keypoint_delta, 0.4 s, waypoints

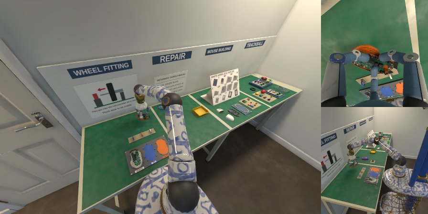R -149 644 634, -1 100 0, 87 1 -49, 27, tips 0 -21 131, 19 9 132, -20 11 132. Base. Camera 1563, 0 66 75, 100 0 0

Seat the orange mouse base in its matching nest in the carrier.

R531491449509499474491499522t500501499i495499498m506498497 B500500500
